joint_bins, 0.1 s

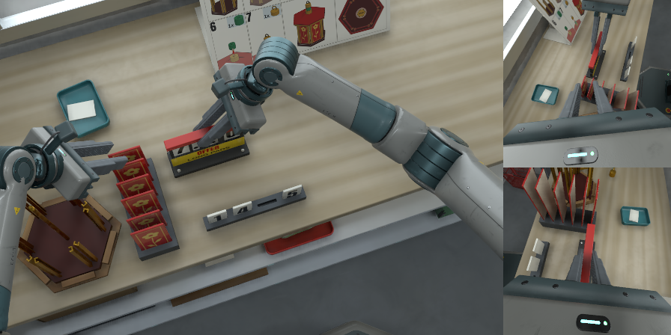R joints 55 2 -44 71 -119 83 -39, 695 131 932, 4 57 -82, 100 -7 0, 18. L joints 69 56 -63 89 -79 72 -42, 684 305 1031, 20 -54 -82, -94 -35 0, 30. Torso joints 765. Camera 203 231 2132, 31 -13 -94, -40 -92 0

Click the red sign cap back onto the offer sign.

129 128 128 129 128 129 129 0 128 128 128 128 128 128 128 59 128
